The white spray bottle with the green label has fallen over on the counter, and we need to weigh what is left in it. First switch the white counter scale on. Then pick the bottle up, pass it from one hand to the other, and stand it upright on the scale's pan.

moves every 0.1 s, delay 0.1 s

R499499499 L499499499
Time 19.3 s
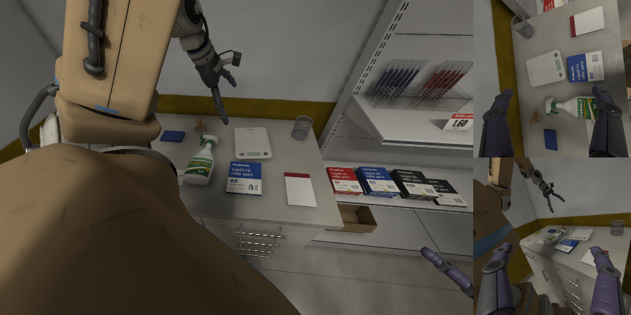C549 R569576254436507576574530560126t500426646i500574647e593589153 L495569368537590523485530406126t500575646i500426647e492480310

L498505505502497500500
L498516515504493499500
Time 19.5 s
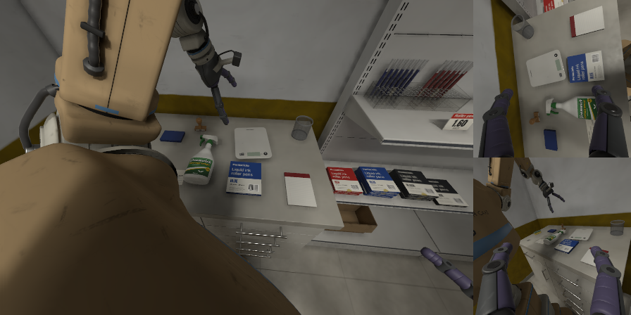C549 R569576254436507576574530560126t500426646i500574647e593589153 L495569368537590523485531406126t500575646i500426647e492480310

L497526525507489499500
L497532531509487499500
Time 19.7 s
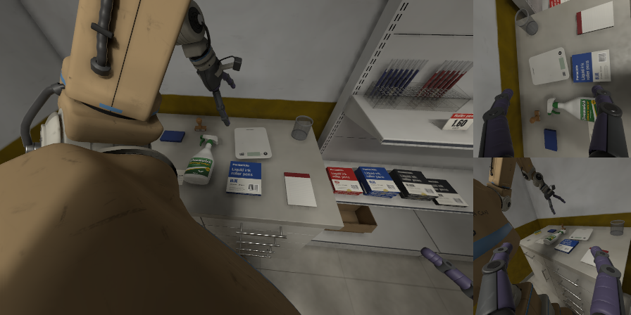C549 R569576254436507576574530560126t500426646i500574647e593589153 L494573373536589529491534406126t500575646i500426647e493482313

L496535534511485499500
L496536536511485499500
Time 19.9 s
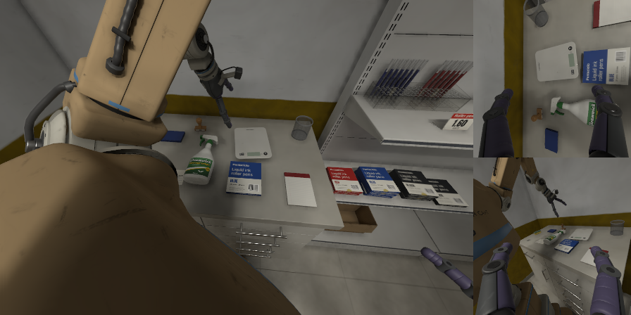C549 R569576254436507576574530560126t500426646i500574647e593589153 L494580380533587538500540408126t500575646i500426647e496486318

L495536537512485499500e519537522
L494535537513485498500e519540519
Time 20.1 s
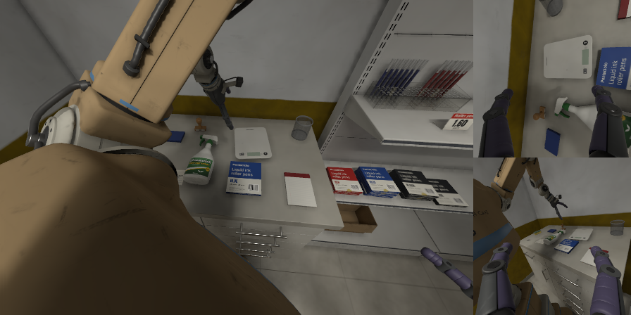C549 R569576254436507576574530560126t500426646i500574647e593589153 L493588388528584547510546412126t500575646i500426647e500493323

L492533537513485498500e520544516
L491533538513485498500e521549512
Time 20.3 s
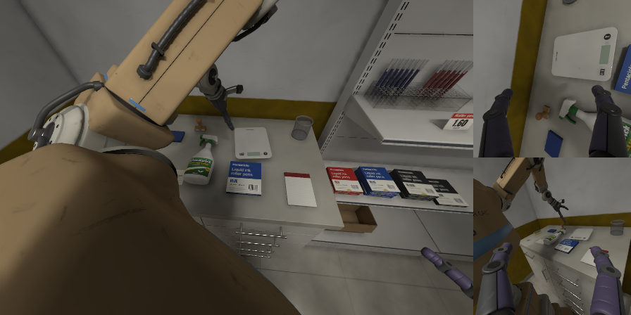C549 R569576254436507576574530560126t500426646i500574647e593589153 L491596396524579557520553418126t500575646i500426647e503501327

L490531539514486498500e519550509
L489529540515486498500e515552508
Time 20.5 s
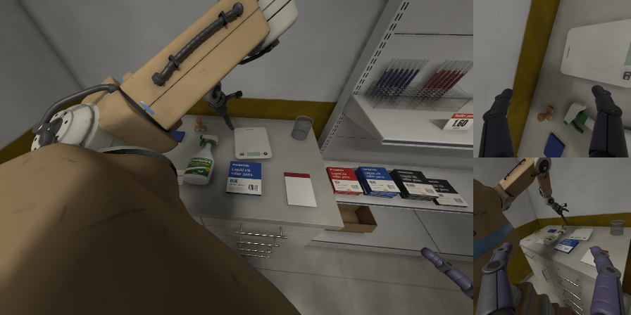C549 R569576254436507576574530560126t500426646i500574647e593589152 L489603404518573566529560425126t500575646i500426647e507511331

L485524541516487497500e512556506
L482521541517489497500e509562503
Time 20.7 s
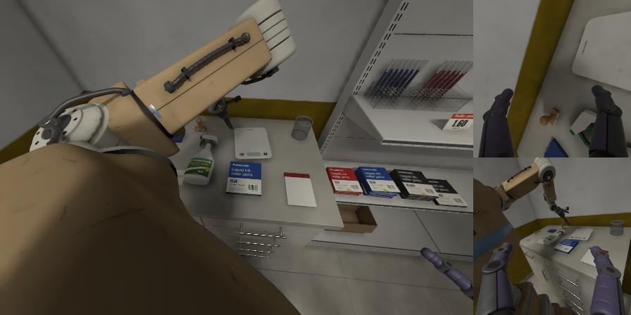C549 R569576254436507576574530560126t500426646i500574647e592589152 L487609413513566574536566435126t500575646i500426647e510521333

L478514541518491497500e500559505
L473507540519494496500e489555511
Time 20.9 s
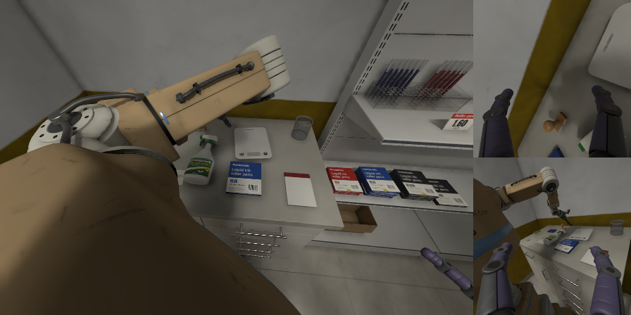C549 R569576254436507576574530560126t500426646i500574647e592589152 L483613422508557582542572445126t500575646i500426647e511533334

L467495536519498496500
L462481528518503497500
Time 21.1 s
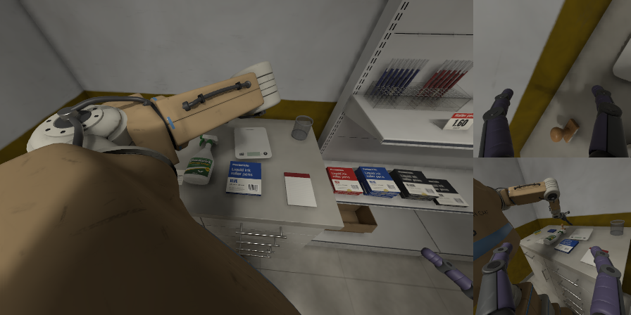C549 R569576254436507576574530560126t500426646i500574647e592589152 L477613431507546589546577456126t500575646i500426647e509544336

L463468514515508497500
L465460500511512497500
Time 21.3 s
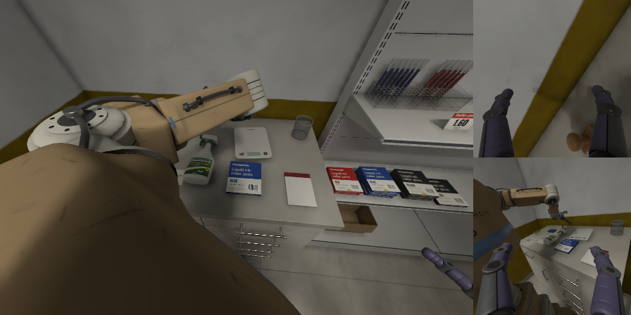C549 R569575254436507576574530560126t500426646i500574647e593589152 L469608436511535593546581464126t500575646i500426647e504549340

L471458485505514497500
L479459472499515497500
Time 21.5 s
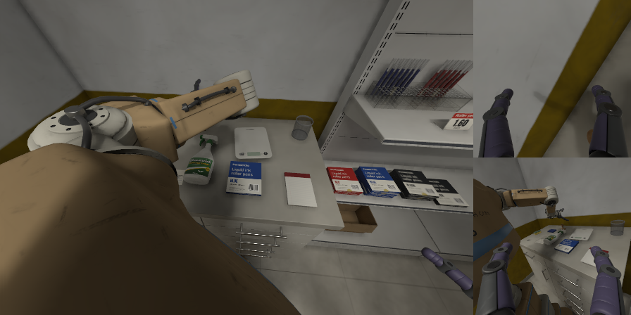C549 R569575254436507576574530560126t500426646i500574647e593589152 L463600435520530593545582465126t500575646i500426647e500551344

L492468462494514496500
L506480455489510496500
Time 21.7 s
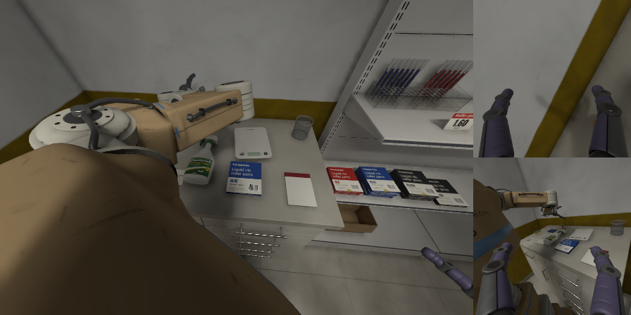C549 R569575254436507576574530560126t500426646i500574647e593589152 L459592429530531590542580458126t500575646i500426647e499555344

L517495452485506495500
L524508454483501495500
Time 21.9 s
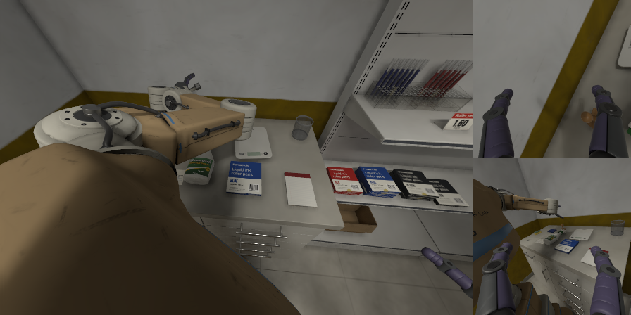C549 R569575254436507576574530560126t500426646i500574647e593589153 L462590419536539585542575448126t500575646i500426647e500565339

L528519459483498495500
L530525464484495495500
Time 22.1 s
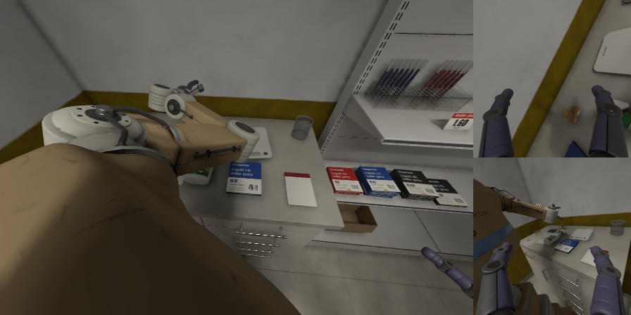C549 R569575254436507576574530560126t500426646i500574647e593589153 L467593410537549579544566439126t500575646i500426647e501577331

L530529467484493496500
L530532471485492496500
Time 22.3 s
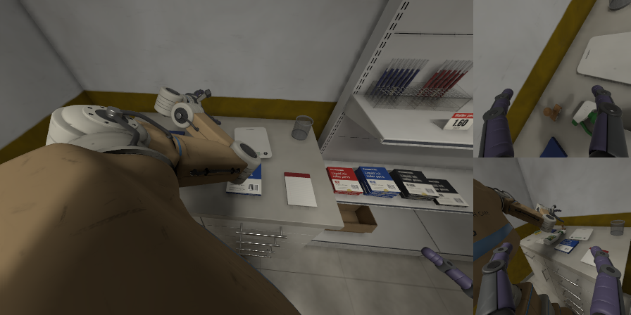C549 R569575254436507576574530560126t500426646i500574647e593589153 L473599402535557575549557434126t500575646i500426647e501586320

L528532475486492496500
L526530479487491497500e456536458
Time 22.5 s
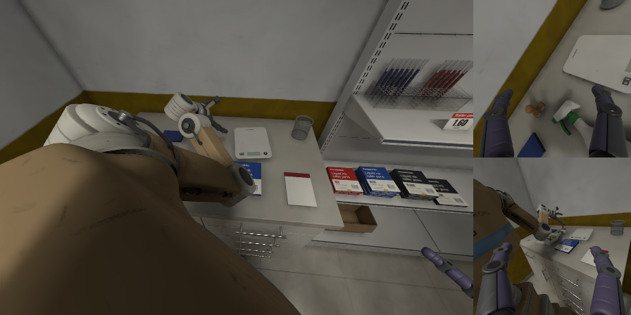C549 R569575254436507576574530560126t500426646i500574647e593589153 L479606397532564570554548431126t500575646i500426647e497595309

L524528482489492497500e445531468
L521526484491493497500e449522480
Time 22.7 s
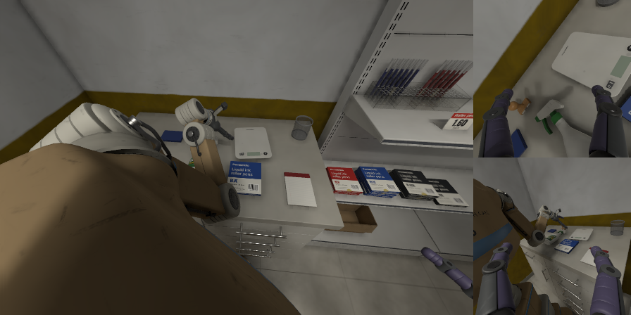C549 R569576254436507576574530560126t500426646i500574647e593590153 L485613392528570566560541431126t500575646i500426647e488604300

L518521487492494497500
L515517489493495498500
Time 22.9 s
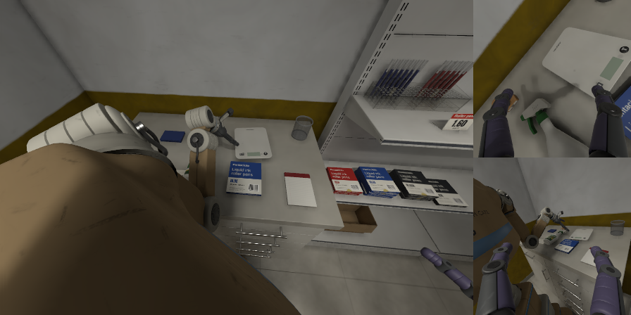C549 R569576254436507576574530560126t500426646i500574647e593589153 L489619389525574562564535432126t500575646i500426647e476609295

L510510493496497498500
L504504497
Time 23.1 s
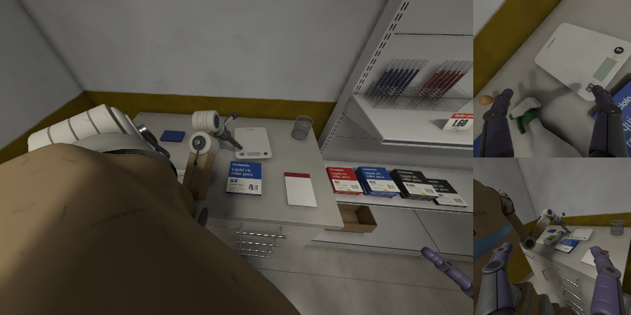C549 R569576254436507576574530560126t500426646i500574647e593589153 L492622387524577560567532433126t500575646i500426647e467611295

hold
L500498500
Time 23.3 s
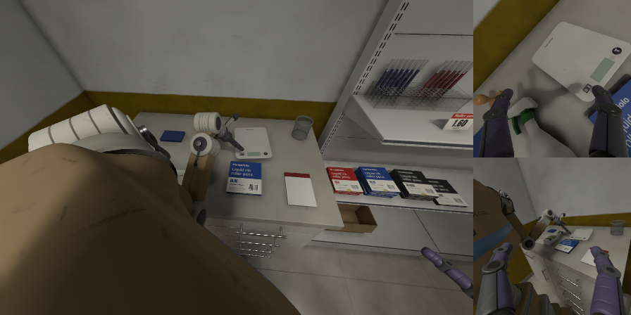C549 R569576254436507576574530560126t500426646i500574647e593589153 L493623387524577560567531433126t500575646i500426647e466611294

hold
hold
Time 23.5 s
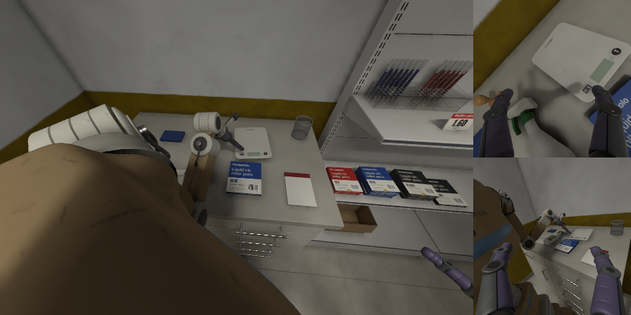C549 R569576254436507576574530560126t500426646i500574647e593589153 L493623387525576560567531433126t500575646i500426647e467611294

L499505503
L500514508
